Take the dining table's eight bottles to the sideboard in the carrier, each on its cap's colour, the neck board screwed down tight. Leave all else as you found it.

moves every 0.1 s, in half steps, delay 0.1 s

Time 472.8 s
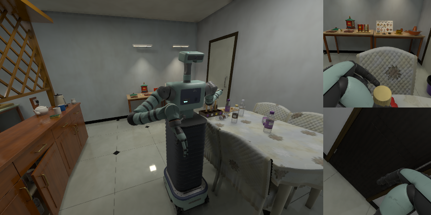C519 R520603381500600500530500405081t513490603i518589604m503590605e450581434 L691613672556569545562501422027t512488604i512433605m506464559e630600581

hold
hold
L500480500e497492506
L500460497e500490508
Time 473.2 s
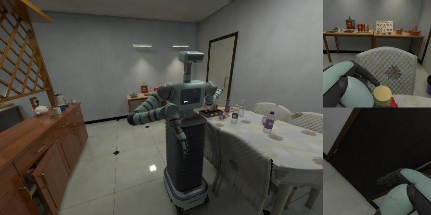C519 R520603381500600500530500405081t513490603i518589604m503590605e450581434 L691612672556569545562501422027t513488604i512433605m506463562e630600582

L502444490500500503500
L505436479498502504500t500501500i500499500
L511452451496504507500
L517478423494504511500
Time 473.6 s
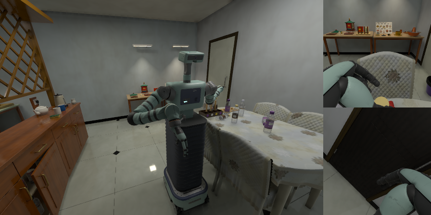C519 R520603381500600500530500405081t513490603i518589604m503590605e450581434 L691602668555571544561501421028t513488604i512433605m506463562e632599582

L523496409493504513500
L523502406491506514500e527530453
L523504403490508512500e527528450
L522506404490506512500e532524444
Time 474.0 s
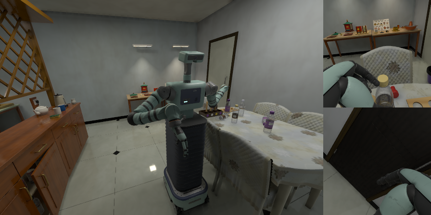C519 R520603381500600500530500405081t513490603i518589604m503590605e450581434 L696601648550578537557503418028t513489604i512433605m506463562e637605573

L522504404491506514500e537520440
L523504403490506515500e537518440
L523506403490506515500
L525506404491506514500
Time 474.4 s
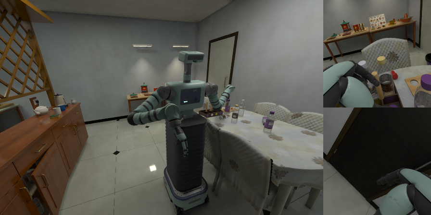C519 R520603381500600500530500405081t513490603i518589604m503590605e450581434 L701603627543585530553502415028t513489604i512433605m506463562e645610560

L525504404491506514500
L522504404490508515500e533502433
L522506404488508514500e528500434
L522506407490506512500e527498433
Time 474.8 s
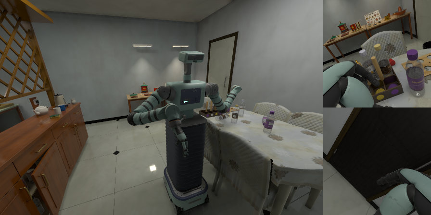C519 R520603381500600500530500405081t513490603i518589604m503590605e450581434 L706604606535591522548502413028t513489604i512433605m506463562e652612546

L520504414493506513500e524496435
L517502425491504511500e521492444
L513500444494504508500e517492457
L508500465497502506500e511496471
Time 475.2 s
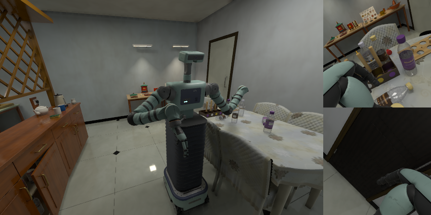C519 R520603380500600500530500405081t513490603i518589604m503590605e450581434 L710606586527595515545501411028t513489604i512433605m506463562e658611530

L503500483497502503500e506498486
hold
hold
hold
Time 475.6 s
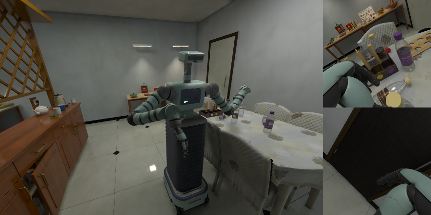C519 R520603381500600500530500405081t513490603i518589604m503590605e449581434 L711606584526596514544501410028t513489604i512433605m506463562e659610528

hold
hold
L497498503
L498498504
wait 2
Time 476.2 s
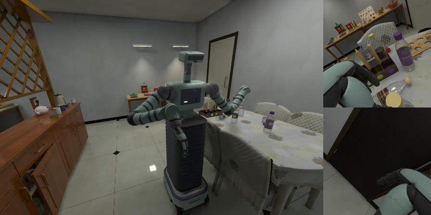C519 R520603381500600500530500405081t513490603i518589604m503590605e450581434 L711606584526596514544501410028t513489604i512433605m506463562e659611528

hold
L500508503
L501520504
L504528504
L506530506
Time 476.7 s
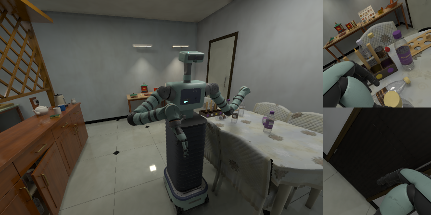C519 R520603381500600500530500405081t513490603i518589604m503590605e450581434 L712609584526596514544501410028t513489604i512433605m506463562e658611528

L504526504
L503520503
L500508503
hold
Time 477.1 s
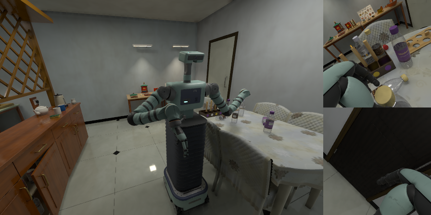C519 R520603381500600500530500405081t513490603i518589604m503590605e450581434 L713615585526596514544501410028t513489604i512433605m506463562e655613529

hold
L499498501t500495500i500505500
hold
Lt500495500i500505500
Lt500496500i500506500
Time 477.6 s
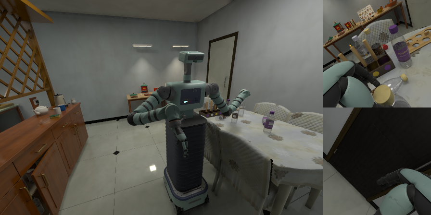C519 R520603381500600500530500405081t513490603i518589604m503590605e450581434 L713616585526596514544501410024t513486605i512436606m506463562e655613529

Lt500496500i500506500
Lt500496500i500506500
Lt500496500i501506500
Lt500497499i501504499
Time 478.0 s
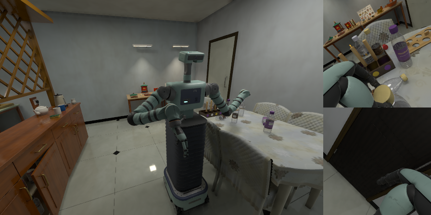C519 R520603381500600500530500405081t513490603i518589604m503590605e450581434 L713616585526596514544501410017t513482605i512441606m506463562e655613529

Lt500492498i501508497m500500499
Lt501488497i502512496m500500497
hold
Lt501488497m500500497
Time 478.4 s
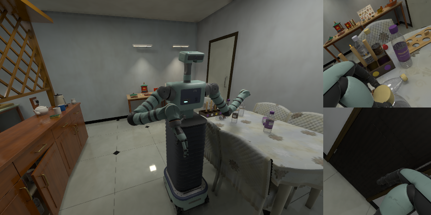C519 R520603381500600500530500405081t513490603i518589604m503590605e450581434 L713616585526596514544501410016t513482604i513443605m506463561e655613529

Lm500500497
hold
hold
Li501512497m500500498
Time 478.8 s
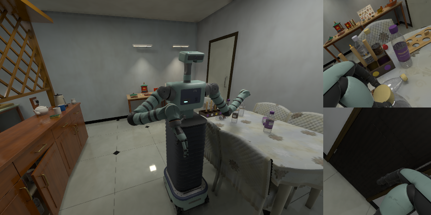C519 R520603381500600500530500405081t513490603i518589604m503590605e450581434 L713616585526596514544501410015t513481604i513443605m506463557e655613529

L499492501
L499476501
L497454503m500500498e520482500
L497428503499498499500e534470501
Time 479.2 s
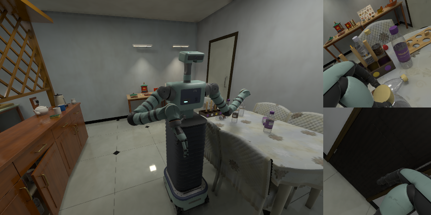C519 R520603381500600500530500405081t513490603i518589604m503590605e450581434 L713614585526596514544501410015t513481604i513443605m506463555e656613529

L497410506
L493402515
L484404532
L469428557
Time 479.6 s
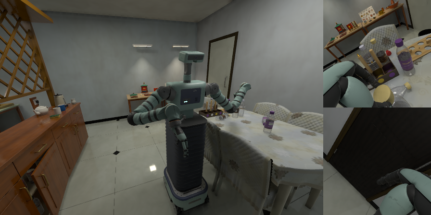C519 R520603381500600500530500405081t513490603i518589604m503590605e450581434 L712596586526596513545500411015t513481604i513443605m506463554e665604529

L456456581500498500500
L451482594
L450500595
L450506595
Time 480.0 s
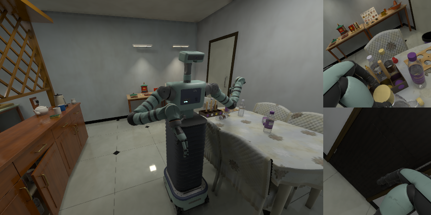C519 R520603381500600500530500405081t513490603i518589604m503590605e449581434 L704585602526596513545499411015t513481604i513443605m506463554e668598540

L450508595500498500500
L448508596e462504573
L448508596e454502577
L448508596e450500575
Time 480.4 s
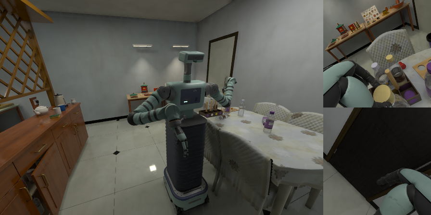C519 R520603381500600500530500405081t513490603i518589604m503590605e450581434 L693587623526596512546499411015t513481604i513443605m506463554e662598555

L448510594503498500500t502488498m500499499e446496574
L453514587e446498562
L459520573501498499500e451498550
L473528545
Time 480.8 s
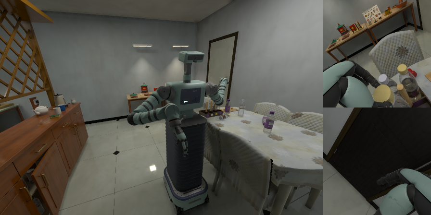C519 R520603381500600500530500405081t513490603i518589604m503590605e450581434 L681591645526596513547499411016t514481604i513443605m506462553e649597573

L490528518
L496516504
L499504499
hold
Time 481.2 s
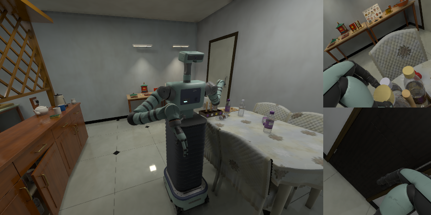C519 R520603381500600500530500405081t513490603i518589604m503590605e450581434 L679596650526596513547499412016t514481604i513443605m506462553e645599574

hold
hold
hold
hold
hold
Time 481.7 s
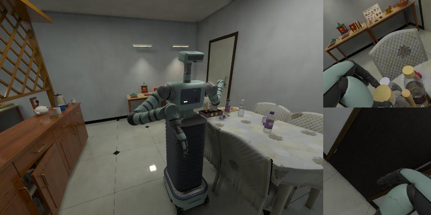C519 R520603381500600500530500405081t513490603i518589604m503590605e450581434 L679596650526596513547499412016t514481604i513443605m506462553e645599574

L500506497501500501500
L500518494503500503500
L500524497
L500524500
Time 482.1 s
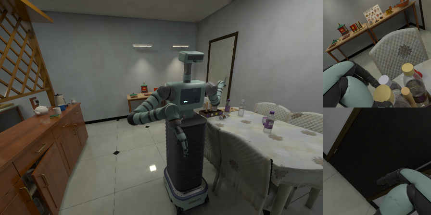C519 R520603381500600500530500405081t513490603i518589604m503590605e450581434 L679600649525596515547501412016t514481604i513443605m506462553e644601573

L499528499
L499532499
L499536501
L499538501
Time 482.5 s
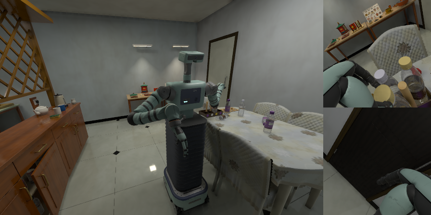C519 R520603381500600500530500405081t513490603i518589604m503590605e450581434 L679606649525596515547501412016t514481604i513443605m506462553e642604571

L499534499e479514498
L499524499
L497512500
Lt500491498i501509498
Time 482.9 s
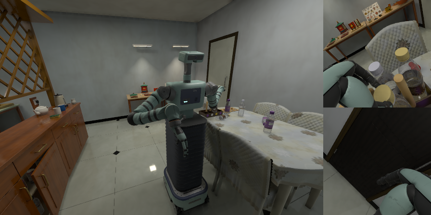C519 R520603381500600500530500405081t513490603i518589604m503590605e450581434 L679613649525596515547501412016t514481604i513443605m506462553e638607571

Lt500497499i500503499
Lt500501500i500499500
Lt500501500i500499500
Lt500502500i500498500
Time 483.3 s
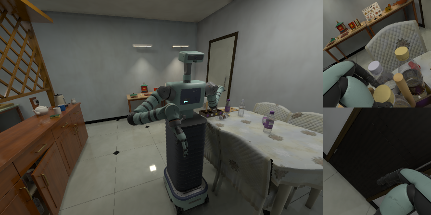C519 R520603381500600500530500405081t513490603i518589604m503590605e450581434 L679614649525596515547501412018t514482604i513442605m506462553e637607571

Lt500502500i500498500
Lt500505500i500494500m500500501
Li500493500m500501504
Lm500500505
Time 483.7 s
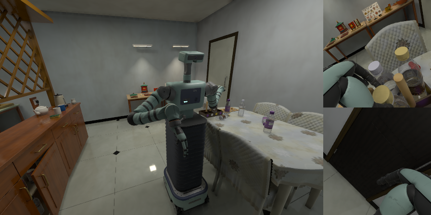C519 R520603381500600500530500405081t513490603i518589604m503590605e450581434 L679614649525596515547501412023t513486604i513438605m506462553e637607571

Lt499502500m500500505
Lm499500505
hold
Lm500501503
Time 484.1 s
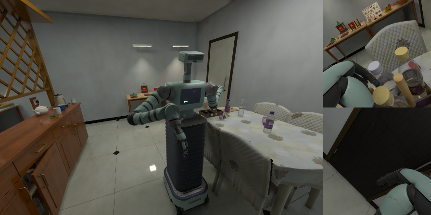C519 R520603381500600500530500405081t513490603i518589604m503590605e450581434 L679614649525596515547501412027t513488604i513434605m505463560e637607571

Lm500501502
hold
hold
L500480500
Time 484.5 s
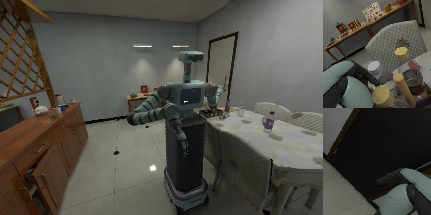C519 R520603381500600500530500405081t513490603i518589604m503590605e450581434 L679614649525596515547501412027t513488604i513433605m505464562e637607571

L501460499
L506442492501502501500
L513434479501508504500t500502500i500497500
L529454453501516507500t500503500
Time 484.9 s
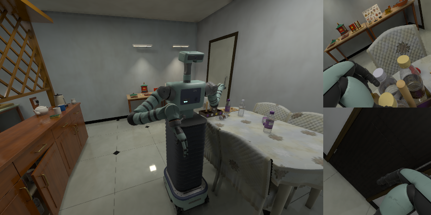C519 R520603381500600500530500405081t513490603i518589604m503590605e450581434 L680604648524596515546502411027t513488604i513433605m505464562e641604571

L546480429503524511500
L554494418504528513500e516518462
L556500416503528511500e512518464
L556504416503528511500e515516461
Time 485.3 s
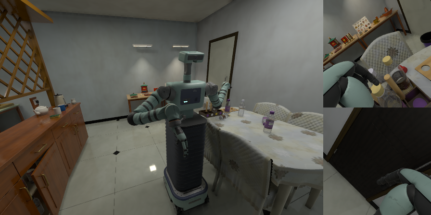C519 R520603381500600500530500405081t513490603i518589604m503590605e450581434 L690600632519597513528508404031t512491604i513431605m505464562e647606565

L556504416503530511500e517512459
L557504415501530513500e517510459
L557504415501530513500e516506462
L556504416503530511500e516506465
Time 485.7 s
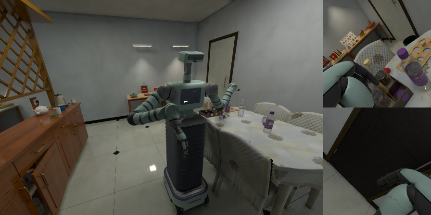C519 R520603381500600500530500405081t513490603i518589604m503590605e450581434 L703602613512599512505512401031t512491604i513431605m505464562e650609556

L556502416503530511500e518504466
L556502416501530513500e519500468
L554502415501530513500e519496468
L554502415503530511500e521494469
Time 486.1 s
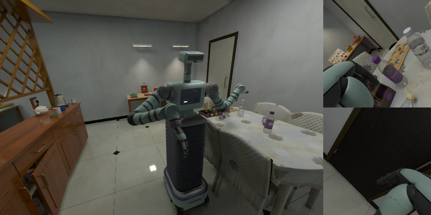C519 R520603381500600500530500405081t513490603i518589604m503590605e450581434 L717603592504599513478513403031t512491604i513431605m505464562e655609547

L554502418501528510500e522492471
L554504418501528510500e523490472
L556502416503530511500e525486474
L554502418503530511500e526482475
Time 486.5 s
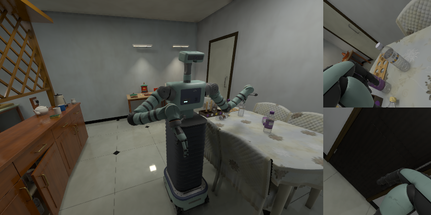C519 R520603381500600500530500405081t513490603i518589604m503590605e450581434 L728604575499599515459513410031t512491604i513431605m505464562e659608542

L554502418501530513500e527480474
L554502418501530513500e529476475
L556502416501530510500e530474477
L556502416501530510500e530468477
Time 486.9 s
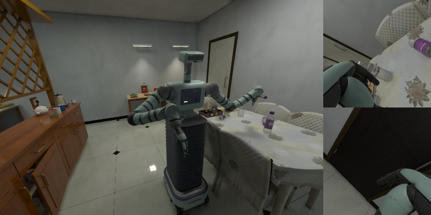C519 R521603381500600500530500405081t513490603i518589604m503590605e450581434 L742605554492598519436509424031t512491604i513431605m505464562e667601535

L554502418501530510500e532464475
L553502416501530510500e533458474
L553504416500530511500e535454470
L551502423501528510500e535450470
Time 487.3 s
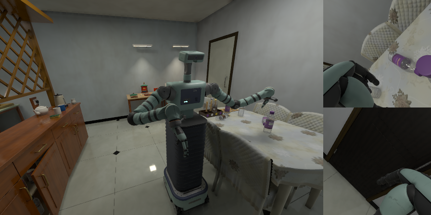C519 R521603381500600500530500405081t513490603i518589604m503590605e449581434 L753606538488597523422505438031t512491604i513431605m505464562e672595530

L544500433500524508500e530450471
L532500450500518506500
L521498469500512503500
L509496486
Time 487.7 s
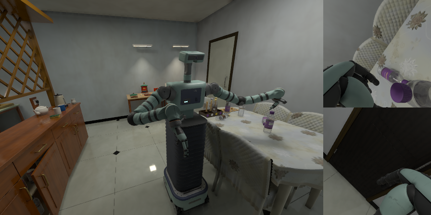C519 R521603380500600500530500405081t513490603i518589604m503590605e449581434 L763607524485595527412500452031t512491604i513431605m505464562e680583523

hold
hold
hold
L496508501
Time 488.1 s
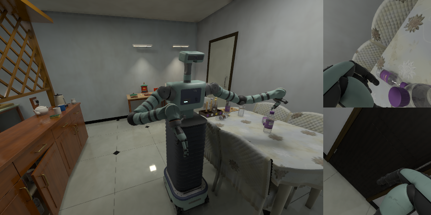C519 R520603381500600500530500405081t513490603i518589604m503590605e449581434 L763607523486595527412500452031t512491604i513431605m505464562e680582522

L496518501
L496526501
L496528501
L497524503
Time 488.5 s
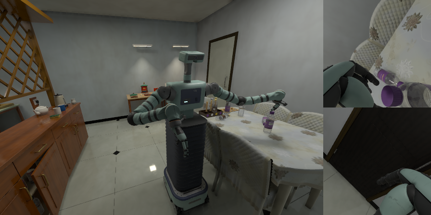C519 R521603381500600500530500405081t513490603i518589604m503590605e449581434 L763612523486595527412500452031t512491604i513431605m505464562e679584523

L499518501
L497508500
hold
hold
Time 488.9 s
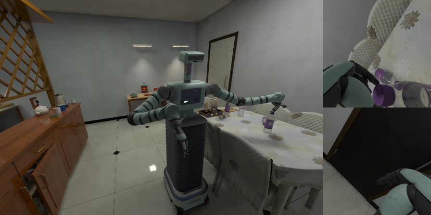C519 R521603381500600500530500405081t513490603i518589604m503590605e449581434 L763616523486595527412500452031t512491604i513431605m505464562e678586523

Lt500496500i500503500
Lt500494500i500505500
Li500505500
Lt500495500i500505500
Lt500496500i500505500
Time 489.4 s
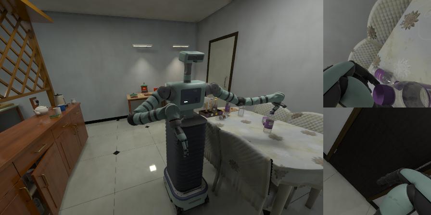C519 R521603381500600500530500405081t513490603i518589604m503590605e449581434 L763616523486595527412500452024t513486604i513435605m505464562e678586523

Lt500496500i500505500
L497496503t500496500i500505500
Lt500496500i500502500
Li500504499
Lt500492498i501508498m500500498
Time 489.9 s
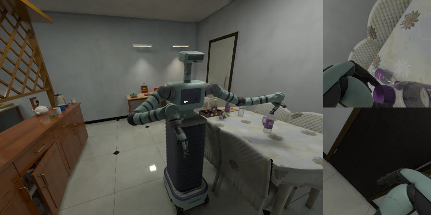C519 R521603381500600500530500405081t513490603i518589604m503590605e449581434 L763616523486595526412500452018t513482605i513439606m505464562e678586523

Lt501489497i502513497m500500497
hold
Lt501488497m500500497
hold
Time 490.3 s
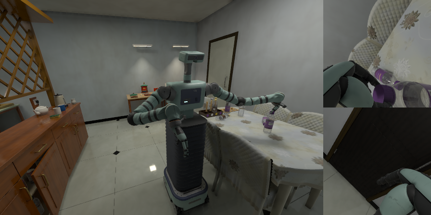C519 R521603381500600500530500405081t513490603i518589604m503590605e449581434 L763616523486595527412500452017t513482604i513441605m505464559e678586523

Lt501488498m500500497
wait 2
Lm500500498
L497494503
hold
